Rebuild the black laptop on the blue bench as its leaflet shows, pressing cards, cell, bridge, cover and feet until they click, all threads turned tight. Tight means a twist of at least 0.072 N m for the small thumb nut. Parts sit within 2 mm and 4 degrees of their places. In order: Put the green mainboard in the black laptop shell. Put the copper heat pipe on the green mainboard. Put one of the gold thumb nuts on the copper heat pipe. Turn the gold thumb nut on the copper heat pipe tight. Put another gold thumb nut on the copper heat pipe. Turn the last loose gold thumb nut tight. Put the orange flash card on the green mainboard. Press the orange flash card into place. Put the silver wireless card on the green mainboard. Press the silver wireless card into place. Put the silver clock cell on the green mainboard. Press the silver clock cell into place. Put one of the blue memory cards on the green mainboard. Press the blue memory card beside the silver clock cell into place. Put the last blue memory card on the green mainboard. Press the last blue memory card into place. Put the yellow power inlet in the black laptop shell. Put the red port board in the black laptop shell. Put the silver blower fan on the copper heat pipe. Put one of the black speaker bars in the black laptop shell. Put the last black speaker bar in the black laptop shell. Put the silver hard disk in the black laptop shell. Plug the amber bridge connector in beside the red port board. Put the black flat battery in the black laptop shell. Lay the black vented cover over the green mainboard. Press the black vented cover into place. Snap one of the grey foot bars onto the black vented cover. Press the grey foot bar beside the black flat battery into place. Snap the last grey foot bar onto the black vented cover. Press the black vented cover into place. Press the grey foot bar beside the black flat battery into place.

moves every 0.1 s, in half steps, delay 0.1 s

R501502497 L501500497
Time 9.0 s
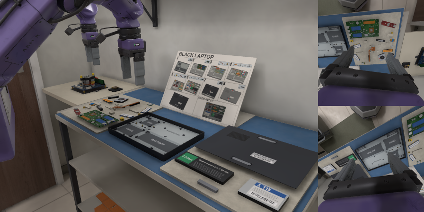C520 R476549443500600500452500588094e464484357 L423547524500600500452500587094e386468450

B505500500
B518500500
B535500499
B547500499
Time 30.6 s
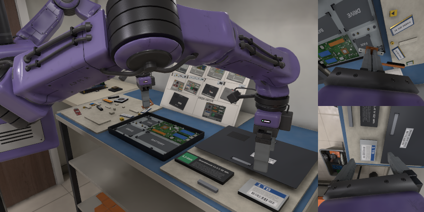C520 R558584378500600500552500585094e495505329 L485592495504600498466503594007e420483491

L593524398502432505500
L578528414502442504500
L558528438502456504500
L539530459501470502500
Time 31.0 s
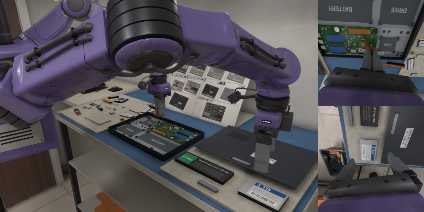C520 R559584378500600500552500585094e495505329 L498596481501600500436500577007e432490476

L525532478
L515534489500492500500
L509526496
hold
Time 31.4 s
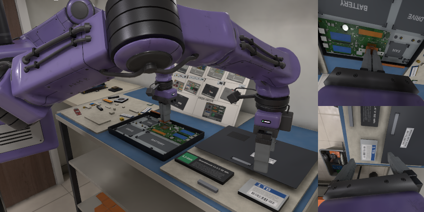C520 R558584378500600500552500586094e495505329 L501600478500600500431500572007e435495474

hold
hold
hold
hold
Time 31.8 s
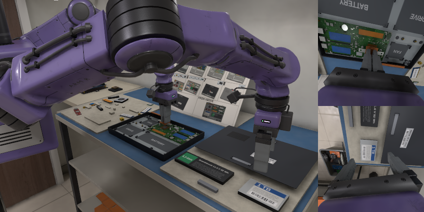C520 R558584378500600500552500585094e495505330 L501601478501600500430500572007e435495474

hold
L504504500
L504504500
hold
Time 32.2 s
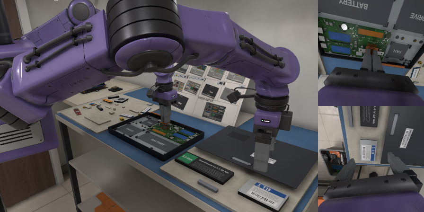C520 R558584378500600500552500585094e495505329 L501601478500600500430500572007e435495474

hold
hold
hold
L500510496501500502500
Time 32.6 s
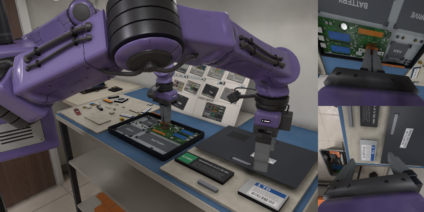C520 R558584378500600500552500585094e495505329 L501601478500600500431500572007e436495474

L500518496
L501524497
L502524499
L502522499
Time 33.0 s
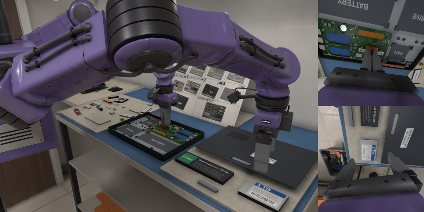C520 R558584378500600500552500585094e495505329 L501604477500600500431500572007e437497474

L503520501
L503520501
hold
hold
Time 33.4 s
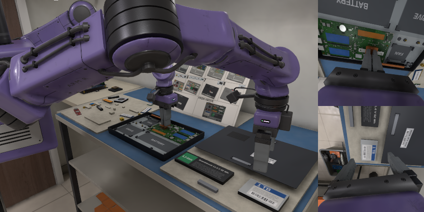C520 R558584378500600500552500586094e495505330 L501604477500600501431500572007e437498474

hold
hold
hold
L501518502
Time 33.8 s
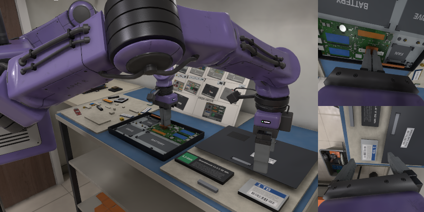C520 R558584377500600500552500585094e496505331 L501604477501600501430499572007e437498475

L501516502
Le494492507
L501514502
L501512502
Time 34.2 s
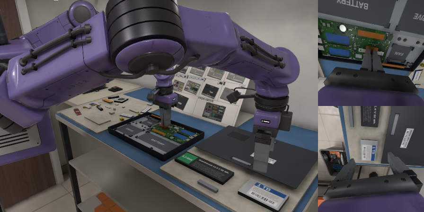C520 R558584378500600500552500585094e496505332 L501604477500600501430500572007e437498477

L501510502
L501508502
L502506504
L502504504
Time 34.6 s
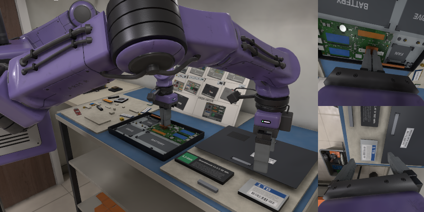C520 R558584378500600500552500585094e496505332 L501604477500600500430500572007e437498477

L502502504
hold
L504502500
L503506497
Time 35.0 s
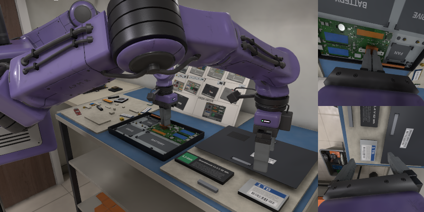C520 R558584379500600500552500585094e496505331 L501604478500600500430500572007e436498477

L503510497
L503514497
L503516497
L503518497
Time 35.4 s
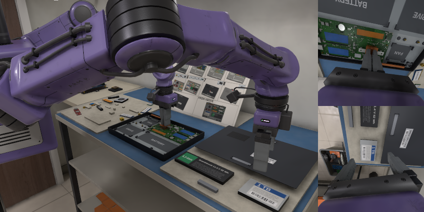C520 R558584378500600500552500585094e496505330 L501605478500600500430500572007e437498476

hold
hold
hold
hold
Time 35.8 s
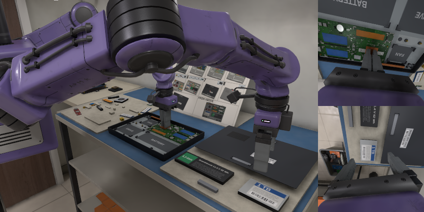C520 R558584378500600500552500586094e496505330 L501606478500600500430500572007e437499476

hold
L504504498500500500510
L504504498500500500504
hold
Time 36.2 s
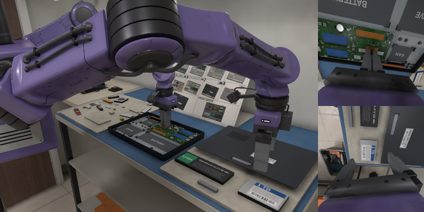C520 R558584378500600500552500586094e495505329 L501606478500600500430500572007e437499475

hold
hold
hold
L502502499
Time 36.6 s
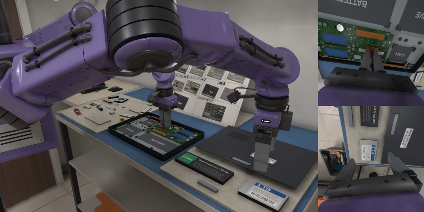C520 R558584378500600500552500585094e495505329 L501606478500600500430500572011e437498475

L502492499
L502480499
L501464502
L496454506
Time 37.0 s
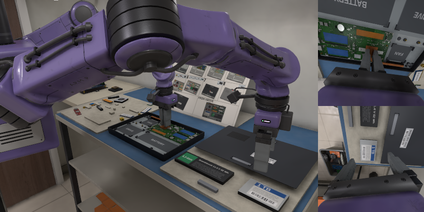C520 R559584378500600500552500585094e495505329 L501603478500600500430500572011e436497475

L489456516500492500500
L480464529500482500500
L465472550500468500500
L452476569501460502500
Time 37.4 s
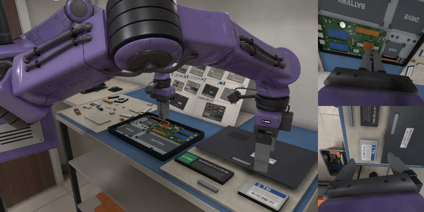C520 R558584378500600500552500585094e495505329 L497596482500600500425500566011e432491476

L443482579500454500500
L441486580501454502500
L451492567500462500500
L462496554499470503500
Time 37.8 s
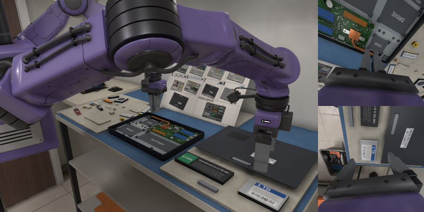C520 R558584378500600500552500586094e495505329 L488593494500600500411500546011e427485480

L468500547498474501500
L466502548501472502500
L456502559500464500500
L444504572501456502500
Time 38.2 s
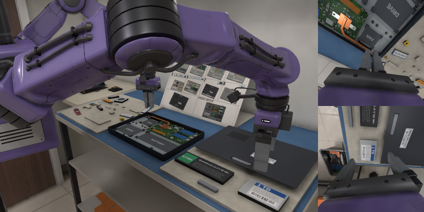C520 R559584378500600500552500585094e495505329 L482593503500600500405500532011e424483482

L440510578500454500500
L443514575500456500500
L457520560500466500500
L472524541501476502500
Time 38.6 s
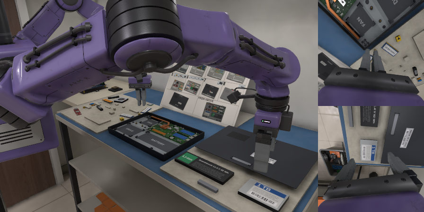C520 R558584378500600500552500585094e495505329 L474595514500600499401500510011e421481485

L484528522501486502500
L491530510
hold
L500514500
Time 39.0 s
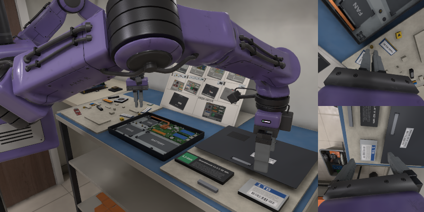C520 R559584378500600500552500585094e495505329 L471599518500600500400500502011e421483488

L502506499
hold
hold
hold
hold
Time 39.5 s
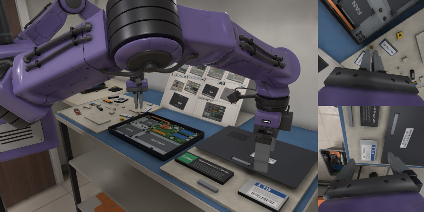C520 R558584378500600500552500585094e495505329 L471600518500600500400500502011e422483488

hold
L499500498
hold
L501500497
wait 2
L501508493500500500510
L501516488
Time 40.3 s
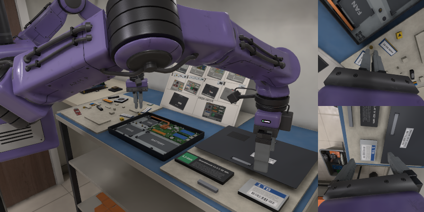C520 R558584378500600500552500585094e495505329 L471600518500600500400500502020e422483488

L502524484
L504528483502500499500
L503530488
L503528492
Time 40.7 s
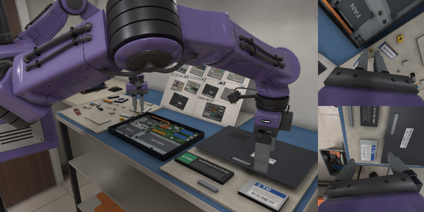C520 R558584378500600500552500585094e495505329 L471603516500600500400500502021e423484488

L503526497
L502522499
L502516499
hold
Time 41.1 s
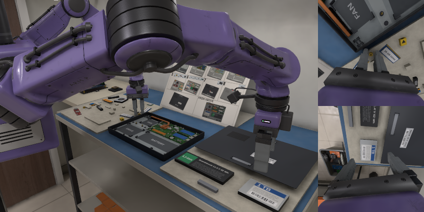C520 R558584378500600500552500585094e495505329 L471607515500600500400500502021e425487488

L501504497
hold
hold
hold
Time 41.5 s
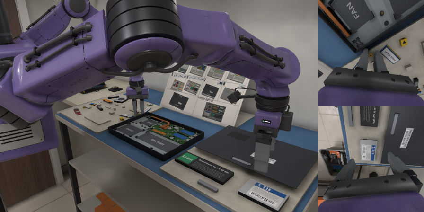C520 R558584378500600500552500585094e495505329 L471607515500600500400500502021e425487488

L502502499500500500479
hold
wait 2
L502496499
L502484499
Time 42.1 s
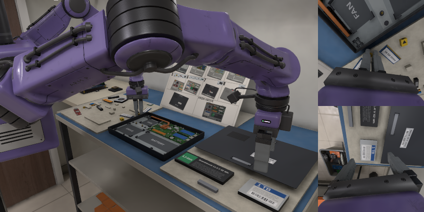C520 R558584378500600500552500585094e495505329 L471607515500600500400500502010e425487488

L503468497
L505454491
L512450484500496500500
L521456473500488500500
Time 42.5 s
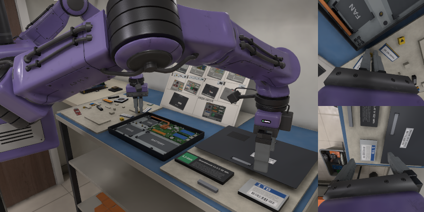C520 R558584378500600500552500585094e495505329 L471602515500600500400500502010e423483486

L531466456500476500500e497490484
L546474436500466500500
L555482426500462500500
L555486426500464500500
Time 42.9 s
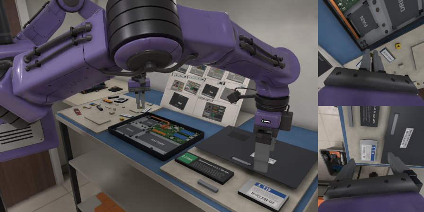C520 R558584378500600500552500585094e495505329 L476596508500600500401500489010e424482479

L546492436498468501500
L538496448498476501500
L536500452500476500500e510510489
L543504444500472500500e511512495
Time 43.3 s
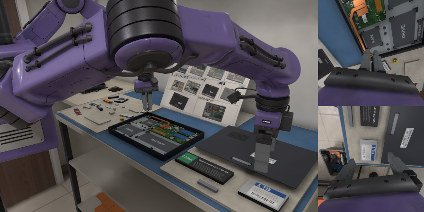C520 R559584378500600500552500585094e495505329 L483595498500600500404500472010e427484472

L551508432500466500500e514516498
L556512423500462500500e518520501
L551516427500466500500e518522507
L541520443499472498500e515522515
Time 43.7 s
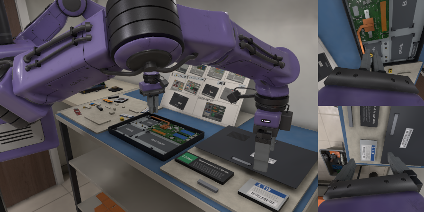C520 R558584378500600500552500586094e495505329 L491596488500600500411500455010e431487470

L528526464499480498500e512520523
L517532479e509518526
L511528491e505514526
L505522498e503508521
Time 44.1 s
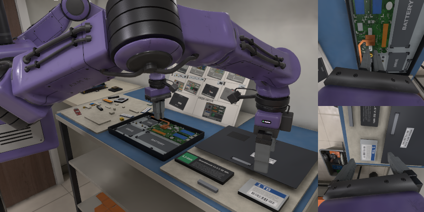C520 R558584378500600500552500585094e495505329 L495599481500600500416500446010e433491471

Le498502516
hold
L503504501
hold
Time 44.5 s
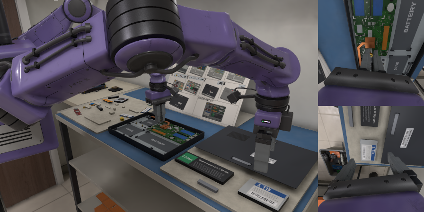C520 R558584378500600500552500585094e495505330 L495601481500600500416500445010e433492472

hold
hold
L504502498
L505502498
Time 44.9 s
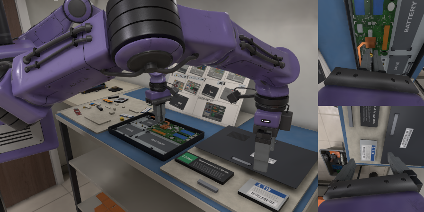C520 R558584378500600500552500585094e495505329 L495601482500600500416500445010e433491472

hold
hold
hold
hold
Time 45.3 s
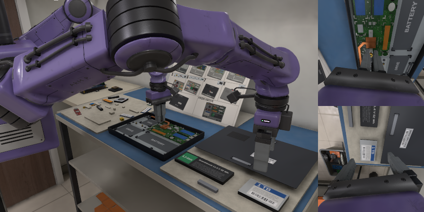C520 R558584378500600500552500585094e495505329 L495601482500600500416500445010e433492471

hold
L502504499501494502500
L503506501501484502500e496498521
L503510501501468502500
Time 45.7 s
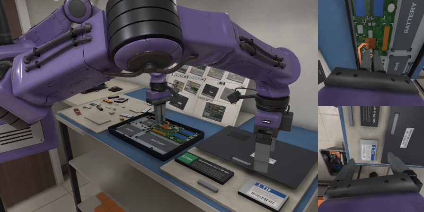C520 R558584378500600500552500585094e495505329 L495601481500600500417500444010e434492471

L503512503500452500500e498500516
L503514501500444500500
L503512501500446500500
L503512501500458500500
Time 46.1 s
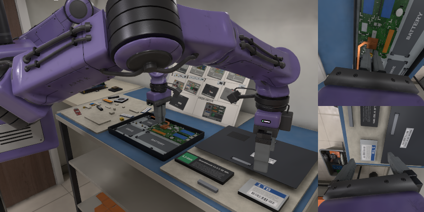C520 R558584378500600500552500586094e495505329 L495603482500600500433500425010e434493471

L504512500500472500500
L504512498
L504512498500500500500
L501510497500530500500
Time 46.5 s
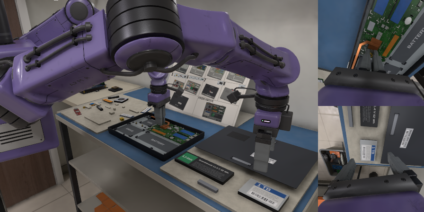C520 R558584378500600500552500585094e495505329 L495604482500600500446500416010e435494469

L501506497500562500500
L500504496500586500500
L498504496500598500500
L499504498500602500500
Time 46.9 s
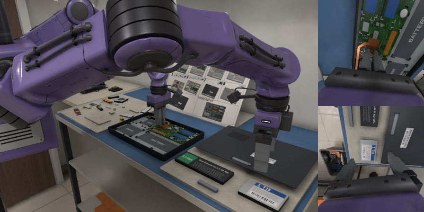C520 R558584378500600500552500585094e495505329 L495605482500600500422500437010e435494473

L499504498500604500500e486500558
L499504498500604500500
L499504498500602500500
L499504498500602500500
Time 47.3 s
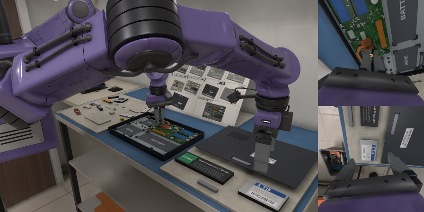C520 R558584378500600500552500585094e495505329 L495605481500600500401500490010e433494480

L500504500500602500500
L500504500500602500500
L500504500500604500500
L500504500500604500500
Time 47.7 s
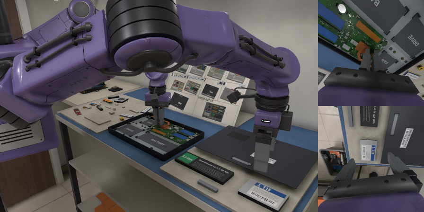C520 R558584378500600500552500585094e495505329 L494605482500600500410500544010e432495486

L500504500500604500500
L501504502500602500500
L501504502500602500500e482520558
L501504502500602500500
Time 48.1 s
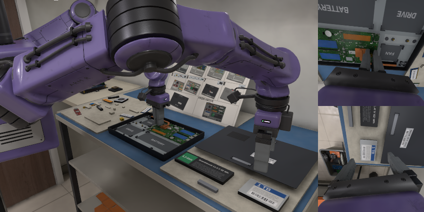C520 R558584378500600500552500585094e495505329 L494605482501600500449500586010e431498492

L501504502500602500500
L503504501500602500500
L503504501500604500500e480528555
L503504501500604500500
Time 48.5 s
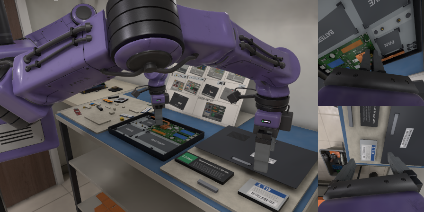C520 R558584378500600500552500585094e495505329 L494605482501600500503500600010e429501498

L503504503500604500500
L503504503500602500500
L503504503500602500500e481534547
L504504500500602500500
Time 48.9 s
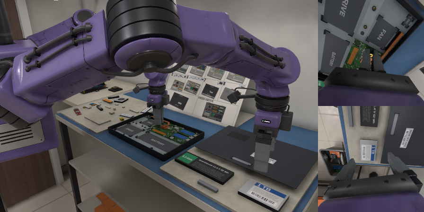C520 R558584378500600500552500585094e495505329 L494605483500600499557500582010e428506504

L504504500500602500500
L504504500500604500500
L504504500500604500500e481532537
L506504499500604500500
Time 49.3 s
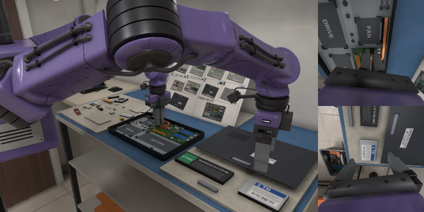C520 R558584378500600500552500585094e495505329 L494605483500600499592500539010e427510508

L506504499500602500500
L505504498500602500500e481532532
L505504498500602500500
L505504498500604500500
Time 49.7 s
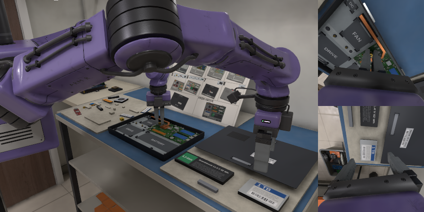C520 R558584378500600500552500585094e495505329 L495605483500600499599500483010e426515511

L504504498500604500500e482530528
L503504497500604500500
L503504497500602500500
L503504497500602500500e483532525
